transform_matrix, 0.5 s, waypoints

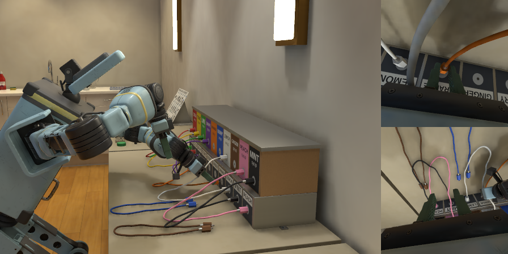R 479 -301 231, 27 1 -96, -1 100 1, 38. L 687 -98 52, 72 0 -69, 0 100 0, 19. Base. Camera 309 -1543 557, 19 96 -19, 98 -20 -1
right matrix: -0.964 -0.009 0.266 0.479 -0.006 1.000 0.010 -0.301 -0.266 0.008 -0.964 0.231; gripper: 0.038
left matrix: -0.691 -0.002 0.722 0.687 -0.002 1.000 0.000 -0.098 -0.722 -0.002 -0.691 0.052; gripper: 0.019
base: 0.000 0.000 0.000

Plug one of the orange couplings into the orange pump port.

left matrix: -0.693 -0.004 0.721 0.707 -0.004 1.000 0.001 -0.099 -0.721 -0.002 -0.693 0.052; gripper: 0.000
